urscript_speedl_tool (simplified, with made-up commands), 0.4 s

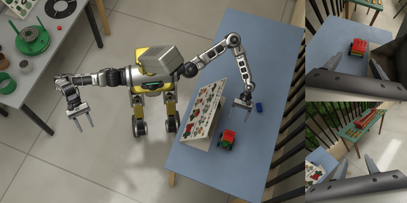R -398 1425 517, 35 57 -74, -90 0 -43, 50. L 446 1736 677, -27 68 -68, -93 -1 36, 82. Base. Camera 1914, -4 91 42, 100 4 0

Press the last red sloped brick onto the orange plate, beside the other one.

right: speedl(in_tool([0.000, 0.000, 0.000, 0.00, 0.00, 0.00]), a=5)
right: rq_move(139)
left: speedl(in_tool([-0.069, -0.022, -0.102, 0.00, 0.00, 0.00]), a=5)
left: rq_move(64)
set_base([0.000, 0.000, 0.000])
